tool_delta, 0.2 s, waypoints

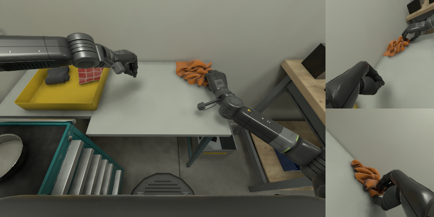R 226 503 499, 4 73 68, -19 -67 72, 21, tips 15 29 124, 21 65 125, 4 66 125, -12 66 122, -28 68 110. L -120 396 435, 10 98 14, -57 17 -80, 0, tips 12 -51 121, 19 -47 124, 3 -52 125, -12 -51 122, -28 -53 109. Base. Head 0 55. Camera 529, 0 83 56, 100 0 0

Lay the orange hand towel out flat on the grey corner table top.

R500498500500500500498t500501500i500497500m500498500r500496500l500496500 L500500500t506483491i501511495m501509496r500500500l500500500 B500500500
